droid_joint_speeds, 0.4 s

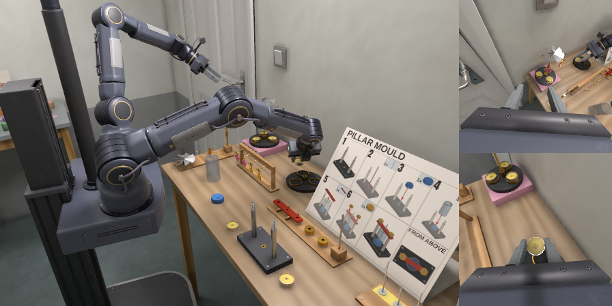R joints -4 73 -5 46 29 54 89, 695 -28 72, 16 62 -77, 97 -25 0, 36. L joints 32 8 -1 97 38 45 93, 508 395 308, 68 -32 -66, -43 -90 0, 50. Torso joints 534. Camera 123 -1080 699, 24 86 -45, 95 -30 -6

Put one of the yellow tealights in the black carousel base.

[0.17, -0.22, 0.01, 0.45, 0.12, -0.35, -0.06, 0.70, 0.00, 0.00, 0.00, 0.00, 0.00, 0.00, 0.00, 0.54, 0.000]
